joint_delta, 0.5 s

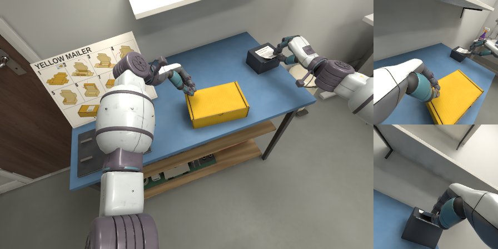R joints 46 37 -29 84 -29 -19 78, 916 -344 886, 75 5 -66, 67 -7 74, 0, tips 22 49 152, 30 67 154, 6 70 153. L joints 71 22 -34 63 75 -74 2, 860 88 910, -37 -47 -80, -88 46 14, 0, tips 21 -53 153, 30 -68 155, 6 -64 154. Torso joints 498. Base. Camera 377 206 1426, 55 -8 -83, -33 -94 -12

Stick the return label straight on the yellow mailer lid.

R545582436585597424491500t501503499i500497499m500500500 L500500500498500500499500t501498499i501501500m500500501 B500500500
